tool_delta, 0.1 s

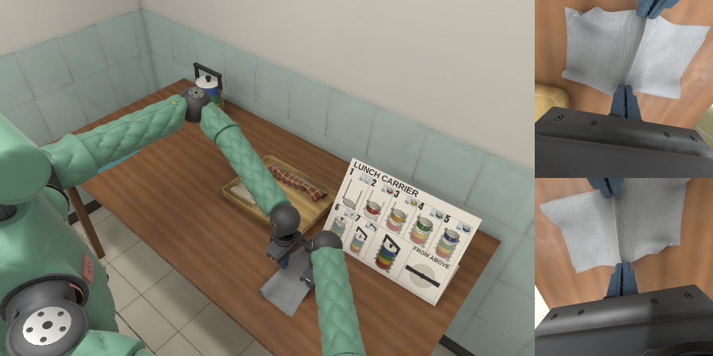R 128 1105 725, -11 99 9, 61 -1 79, 2. L 45 1104 800, 0 100 0, -66 0 -75, 2. Base. Camera 1931, 0 68 74, 100 1 0

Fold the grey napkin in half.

R502500494500499500502 L500501494500500500502
